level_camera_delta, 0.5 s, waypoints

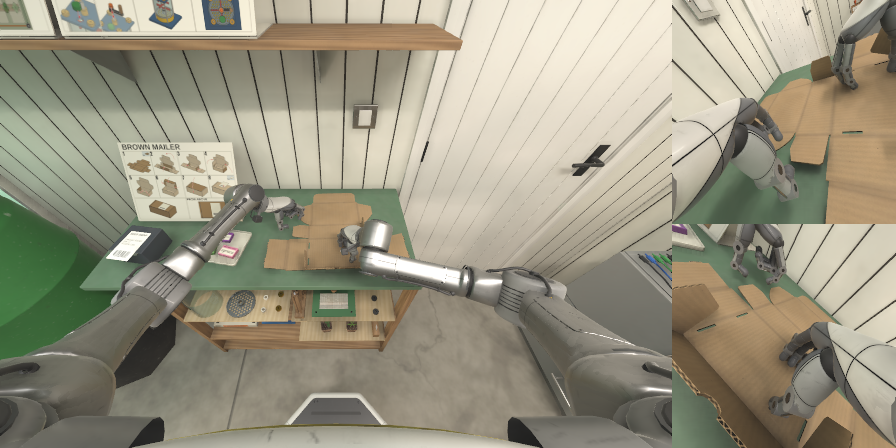R 40 677 475, -8 100 -3, -34 0 94, 57, tips 13 16 134, 25 90 135, 7 88 133, -11 91 131. L -163 662 598, 22 97 0, -78 18 -60, 25, tips 15 -22 122, 17 -80 123, 6 -47 81, -11 -44 71. Base. Head 0 48. Camera 695, 0 74 67, 100 0 0

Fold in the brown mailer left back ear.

R501513498499499500505t499496500i500500500m500502502r500500500 L540510500500501500501t499501500i500500500m500500499r500500500 B500500500
